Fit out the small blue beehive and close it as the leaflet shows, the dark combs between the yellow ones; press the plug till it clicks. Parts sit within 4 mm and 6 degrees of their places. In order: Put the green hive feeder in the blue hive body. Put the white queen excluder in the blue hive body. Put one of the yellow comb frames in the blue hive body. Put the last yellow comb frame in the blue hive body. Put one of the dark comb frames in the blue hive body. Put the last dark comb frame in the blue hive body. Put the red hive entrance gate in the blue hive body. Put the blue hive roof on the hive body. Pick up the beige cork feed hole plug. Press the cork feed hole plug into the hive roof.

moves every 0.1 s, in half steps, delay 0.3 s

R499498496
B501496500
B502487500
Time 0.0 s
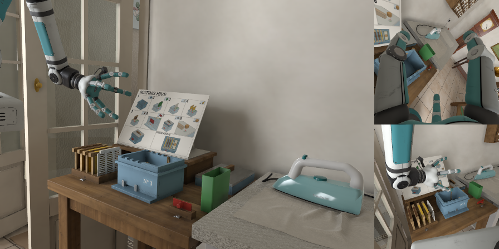C509 R433519520592530474469513406158t500410647i585472647m553573647r447573647l415472647e366415482

B504474500
B505462500
B507452500
B508445500
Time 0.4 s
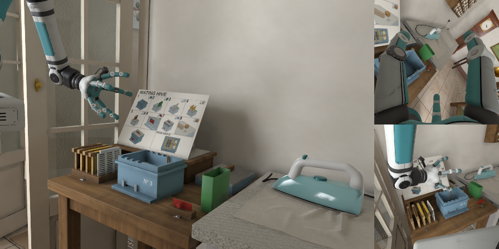C509 R436519518592530473469513406158t500410647i585472647m553573647r447573647l415472647e368415481

B509440501
B509439501
B509441500
B508446500
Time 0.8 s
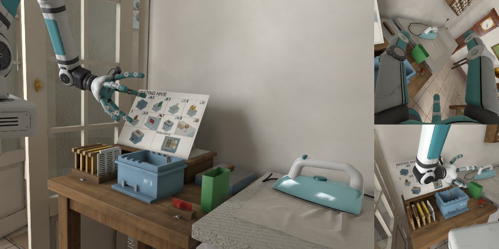C509 R453519502592530474469513406158t500410647i585472647m553573647r447573647l415472647e383414467

B507453500
B505463500
B504474500
R496498501 B502486500
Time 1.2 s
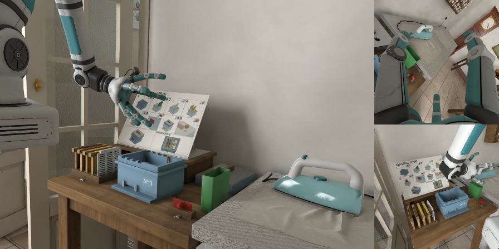C509 R472519485592530474469513406158t500410647i585472647m553573647r447573647l415472647e403415449

hold
hold
hold
hold
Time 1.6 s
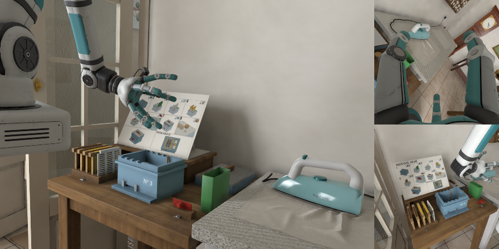C509 R480519478592530474469513406158t500410647i585472647m553573647r447573647l415472647e412415441

hold
R501498496t500505500i498501499m498497500r501498499l504501500
Rr509488504
Rt500506500i497501500r513482506
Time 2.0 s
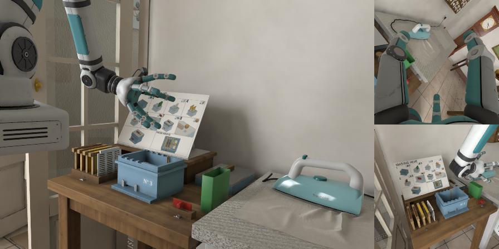C509 R479519479592530474469513406158t500410647i585472647m553573647r447573647l415472647e412415441

Rt500506500i495502501r513482505
Ri494502501r513482503
Ri494502500r513482501
Rr513482500
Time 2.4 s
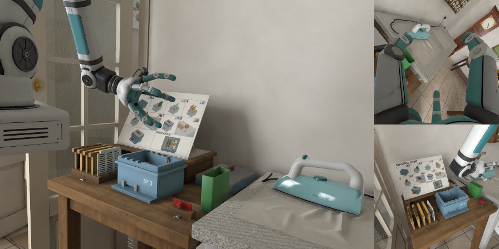C509 R479519479592530474469513406147t500416647i583473646m551570647r456560651l419473647e412415441

Rr513482498
Rr513482496
Rr513483495
Rr512483493
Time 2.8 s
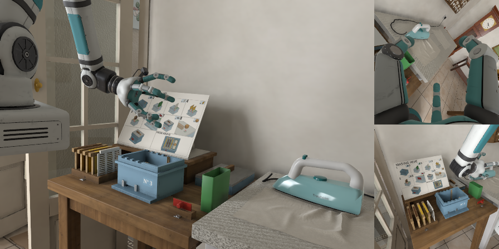C509 R479519479592530474469513406127t500420647i576476647m551570647r472539653l419473647e412415441

Rr512484492
Rr511484490
Rr511485489
R499498496r510486488
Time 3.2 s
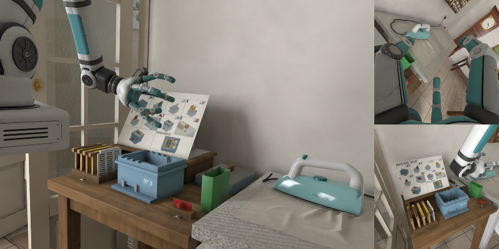C509 R479519479592530474469513406109t500420647i576476647m551570647r487518646l419473647e412415441

R499496494r510487487
Rr509488486
R499498496r508489485
Rr507490484
